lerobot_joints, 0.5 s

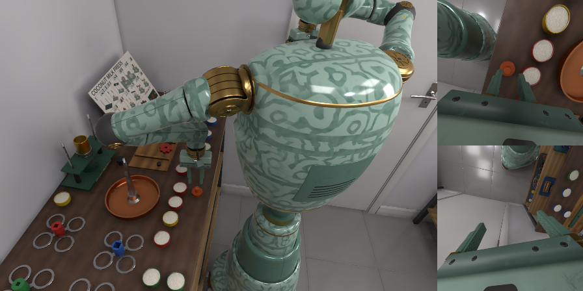R joints 110 46 -98 112 -111 110 -150, 404 -198 401, 0 0 -100, 0 100 0, 110. L joints 31 68 -85 132 71 -90 80, 160 287 76, -17 6 -98, 31 95 1, 32. Torso joints 498. Base. Camera -535 432 892, 71 -23 -67, -28 -96 4
{"right_j1.pos": 110.4, "right_j2.pos": 46.1, "right_j3.pos": -98.2, "right_j4.pos": 112.1, "right_j5.pos": -111.4, "right_j6.pos": 109.8, "right_j7.pos": -150.4, "right_grip.pos": 100, "left_j1.pos": 30.9, "left_j2.pos": 68.0, "left_j3.pos": -85.2, "left_j4.pos": 131.8, "left_j5.pos": 71.4, "left_j6.pos": -90.1, "left_j7.pos": 79.6, "left_grip.pos": 29, "t1.pos": 498.1, "forward.pos": 0.0, "left.pos": 0.0, "turn_left.pos": 0.0}

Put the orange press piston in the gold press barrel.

{"right_j1.pos": 110.4, "right_j2.pos": 46.1, "right_j3.pos": -98.2, "right_j4.pos": 112.1, "right_j5.pos": -111.4, "right_j6.pos": 109.8, "right_j7.pos": -150.3, "right_grip.pos": 100, "left_j1.pos": 30.0, "left_j2.pos": 67.1, "left_j3.pos": -85.4, "left_j4.pos": 131.4, "left_j5.pos": 70.1, "left_j6.pos": -89.6, "left_j7.pos": 80.7, "left_grip.pos": 29, "t1.pos": 498.2, "forward.pos": 0.0, "left.pos": 0.0, "turn_left.pos": 0.0}
